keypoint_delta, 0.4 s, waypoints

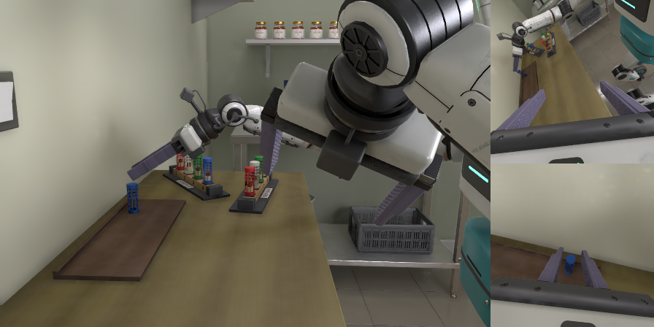R -248 238 968, -85 53 -5, -6 0 100, 41. L 92 137 481, -1 62 78, 90 35 -26, 128. Base. Camera 1196, 0 22 98, 100 0 0

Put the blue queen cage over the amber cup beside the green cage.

R487533499499499502500499502 L500500500500500500500500500 B500500500
